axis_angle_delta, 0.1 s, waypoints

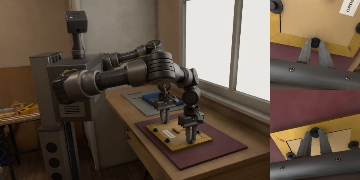R 582 -174 49, 0 0 -100, -91 -42 0, 18. L 481 40 49, 0 0 -100, -91 -42 0, 18. Base. Camera 394 -1080 556, -6 96 -28, 100 5 -5

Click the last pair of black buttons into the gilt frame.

right position: -0.2 0.1 2.5; rotation: 0.98 0.08 -0.19 0.6; gripper: 1.9
left position: -0.2 0.0 2.6; rotation: -0.45 -0.87 -0.20 0.5
base: 0.0 0.0 0.0
